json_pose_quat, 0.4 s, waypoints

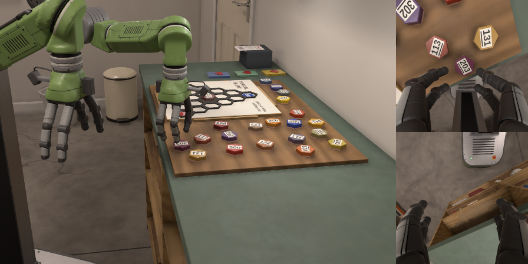R 393 -239 147, 0 0 -100, 0 100 0, 126, tips 18 -74 147, 18 74 147, -18 74 147, -18 -74 147. L 500 61 57, 0 1 -100, -2 -100 -1, 51, tips 18 34 146, 18 -34 147, -18 -34 146, -18 34 146. Base. Camera 902 -1003 554, -28 87 -40, 95 31 2
{"right": {"position": [0.393, -0.239, 0.147], "rotation": [0.001, 0.000, -1.000, 0.000], "gripper": 0.126, "thumb": [0.018, -0.074, 0.147], "index": [0.018, 0.074, 0.147], "middle": [-0.018, 0.074, 0.147], "ring": [-0.018, -0.074, 0.147]}, "left": {"position": [0.500, 0.061, 0.057], "rotation": [0.005, -1.000, 0.008, 0.002], "gripper": 0.051, "thumb": [0.018, 0.034, 0.146], "index": [0.018, -0.034, 0.147], "middle": [-0.018, -0.034, 0.146], "ring": [-0.018, 0.034, 0.146]}, "base": [0.000, 0.000, 0.000]}

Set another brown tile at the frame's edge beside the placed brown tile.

{"right": {"position": [0.392, -0.238, 0.147]}, "left": {"position": [0.501, 0.055, 0.049], "rotation": [0.001, -1.000, 0.009, 0.001], "gripper": 0.052, "thumb": [0.018, 0.034, 0.147], "middle": [-0.018, -0.033, 0.146]}}
